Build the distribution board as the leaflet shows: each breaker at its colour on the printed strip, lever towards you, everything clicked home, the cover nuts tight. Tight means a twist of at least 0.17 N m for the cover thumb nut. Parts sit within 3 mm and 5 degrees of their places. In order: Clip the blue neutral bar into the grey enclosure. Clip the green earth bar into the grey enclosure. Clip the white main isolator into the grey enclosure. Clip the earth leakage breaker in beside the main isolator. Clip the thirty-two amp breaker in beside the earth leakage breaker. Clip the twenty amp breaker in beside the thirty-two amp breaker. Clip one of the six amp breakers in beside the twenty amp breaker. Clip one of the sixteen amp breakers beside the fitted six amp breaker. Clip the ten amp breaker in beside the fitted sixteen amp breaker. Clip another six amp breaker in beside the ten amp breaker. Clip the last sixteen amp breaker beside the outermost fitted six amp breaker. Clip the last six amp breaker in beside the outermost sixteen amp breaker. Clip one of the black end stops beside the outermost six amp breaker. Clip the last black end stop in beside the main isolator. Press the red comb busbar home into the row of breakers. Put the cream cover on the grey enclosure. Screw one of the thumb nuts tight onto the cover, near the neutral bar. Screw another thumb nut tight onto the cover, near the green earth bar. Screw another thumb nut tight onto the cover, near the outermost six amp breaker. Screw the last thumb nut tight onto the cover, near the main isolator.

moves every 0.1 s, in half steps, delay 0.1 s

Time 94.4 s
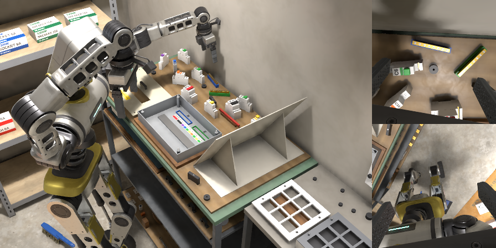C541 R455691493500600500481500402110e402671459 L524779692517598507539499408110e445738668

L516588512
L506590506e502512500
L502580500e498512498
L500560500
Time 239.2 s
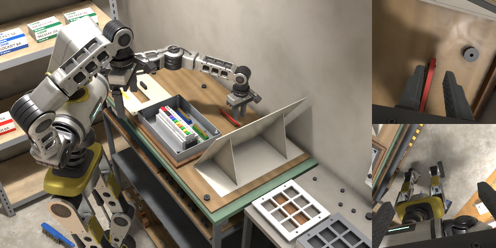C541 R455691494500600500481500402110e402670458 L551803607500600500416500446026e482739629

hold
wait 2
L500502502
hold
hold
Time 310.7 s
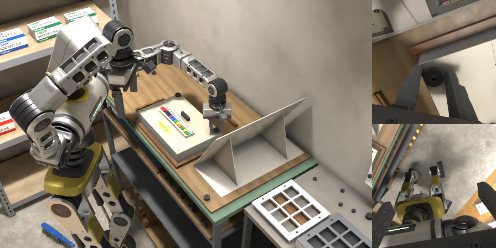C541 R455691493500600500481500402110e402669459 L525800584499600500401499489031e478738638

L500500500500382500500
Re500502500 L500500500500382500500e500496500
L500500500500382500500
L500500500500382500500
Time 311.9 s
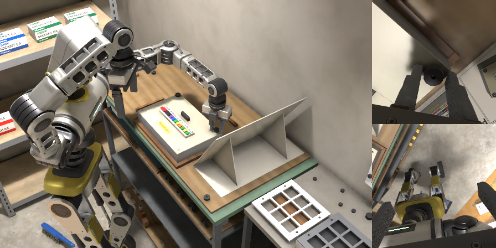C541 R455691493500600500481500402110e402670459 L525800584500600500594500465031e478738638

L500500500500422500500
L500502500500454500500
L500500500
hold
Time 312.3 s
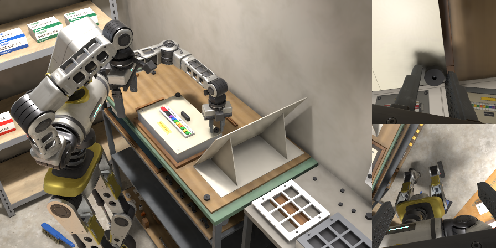C541 R455691493500600500481500402110e402670459 L525800584500600500598500522031e478738638

hold
L500500500500532498486
L500500500500566498500e502494498
L500502500500592500500
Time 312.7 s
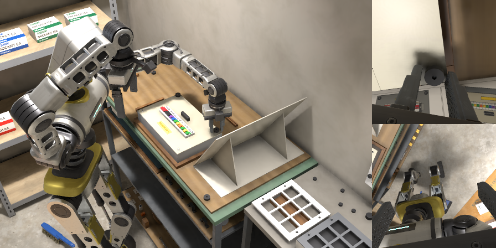C541 R455691493500600500481500402110e402670459 L525800584501600500599500513024e478738638

L500502500500608500500
L500502500502616500500
L500502500500618500500e502498498
L500502500500618500500
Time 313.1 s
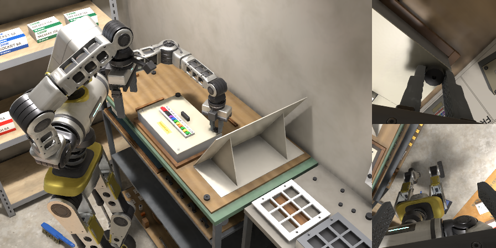C541 R455691493500600500481500402110e402670459 L525800584500600500580499440024e477738639

L502500500500618500500
L502500500500618500500e500498500
L502500498500618500500
L502500498500618500500
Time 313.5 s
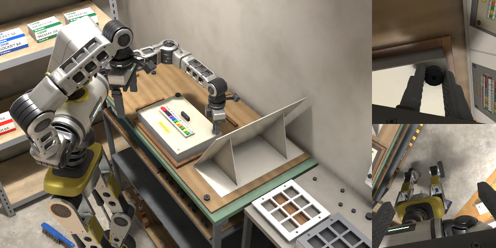C541 R455691493500600500481500402110e402670459 L525800584500600499504499400024e478738639

L502500498500618500500e500498500
L502500498500618500500
L502500498500618500500
L500500498500618500500e500494500
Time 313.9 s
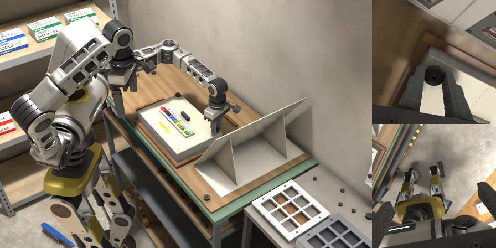C541 R455691493500600500481500402110e402670459 L525800584499600500425499434024e478738638

L500500498500618500500
L500500496500618500500
L500500496500618500500
L500500496500618500500e498498502
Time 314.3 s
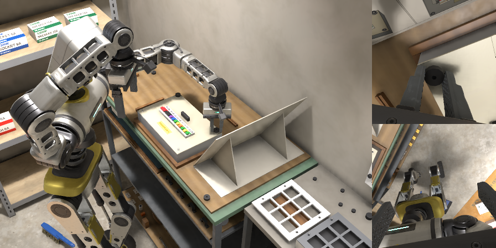C541 R455691494500600500481500402110e402670459 L525800585499600501401499516024e478738638

L500500498500618500500
L498500498500618500500
L498500498500618502500e500498500
L498500498500620502500
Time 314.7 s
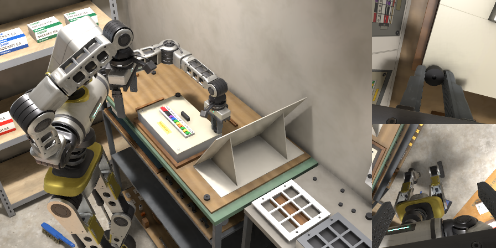C541 R455691493500600500481500402110e402670459 L525800584500600501450499587024e478738638

L498500498500616502500
L498500498500600500500
L498500498500574500510e502496498
L498500500500514500507
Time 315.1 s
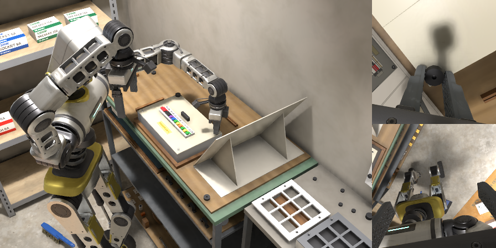C541 R455691493500600500481500402110e402670459 L525800584501600500531500595024e478738638

L500500500500454500500
L500500502500412500500
L500500500500390500500e502498498
L500500500500384500500
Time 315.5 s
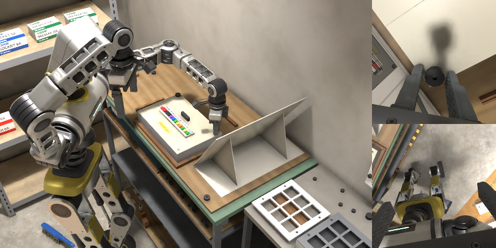C541 R455691493500600500481500402110e402670459 L525800584500600500509500600031e478738638

L500500500500382500500
L500500500500382500500e500498500
L500500500500382500500
L500500500500382500500
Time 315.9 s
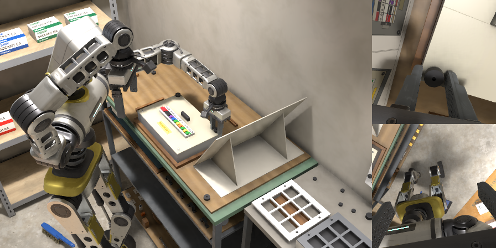C541 R455691493500600500481500402110e402670459 L525800584500600500429500570031e478738638

L500500500500382500500
L500500500500382500500e502496498
L500500500500382500500
L500500500500382500500
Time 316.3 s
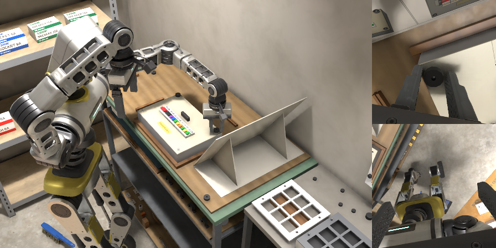C541 R455691493500600500481500402110e402670459 L525800584499600500401499489031e478738638

L500500500500382500500
L502500500500382500500e500498500
L500500500500382500500
L500500500500382500500
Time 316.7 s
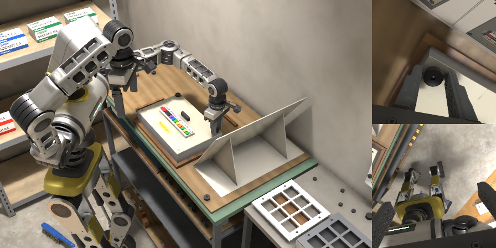C541 R455691493500600500481500402110e402670459 L525800584499600500446500416031e478738638

L500500500500382500500e498496504
L500500500500382498500
L500498500500382498500
L500500500500382500500
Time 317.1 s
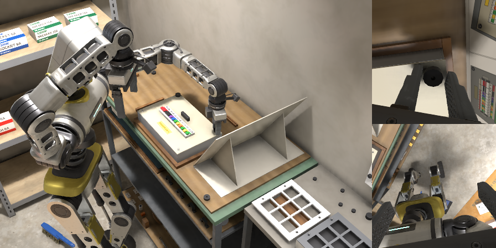C541 R455691493500600500481500402110e402670459 L525800584500600500532500405031e478738638

L500502500500382500500e498498502
L500500500498384500500
L500498500498386500500
L500502500500400500500e500498500
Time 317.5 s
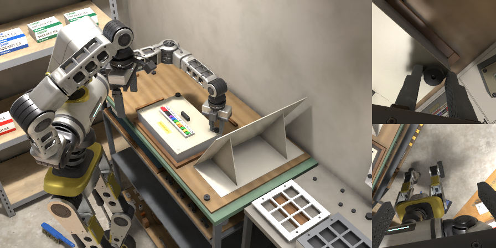C541 R455691493500600500481500402110e402670459 L525800584501600500593499464031e478738638

L500500500500422500500
L500498500500456500500
hold
L500502500500498500500
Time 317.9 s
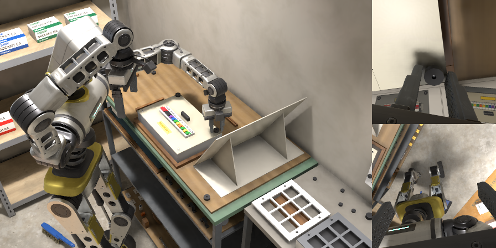C541 R455691493500600500481500402110e402670459 L525800584501600500598500521031e478738638

hold
L500500500500506500487
L500500500500530500500
L500500500500560502500
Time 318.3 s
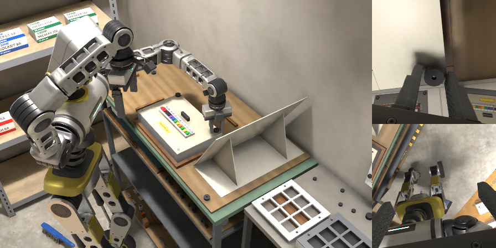C541 R455691493500600500481500402110e402670459 L525800584500600500598500521031e478738638

L500500500500590502500
L500500500500608500500e502496498
L500500500500616500500
L500500500500618500500
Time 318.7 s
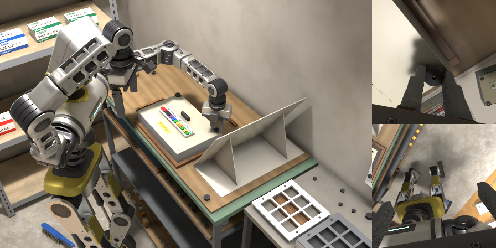C541 R455691493500600500481500402110e402670459 L525800584500600500592500460023e478738638

L500500500500618500500e502498498
L500500498500618500500
L500500498500618500500
L500500498500618500500e500498500
